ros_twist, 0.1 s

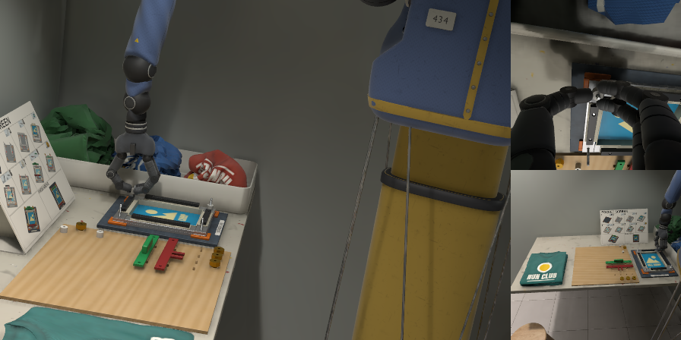R 93 -819 44, -3 6 -100, -36 93 7, 5, tips 0 -16 159, 15 11 160, -15 12 160. Camera 2032 233 803, -90 -33 -28, -38 91 15

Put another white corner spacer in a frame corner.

twist: {linear: {x: 0.002, y: -0.004, z: -0.028}, angular: {x: 0.00, y: 0.00, z: 0.00}}
gripper: {position: 0.000}
thumb: {thumb_x: 0.000, thumb_y: 0.000, thumb_z: 0.000}
index: {index_x: 0.000, index_y: 0.000, index_z: 0.000}
middle: {middle_x: 0.000, middle_y: 0.000, middle_z: 0.000}
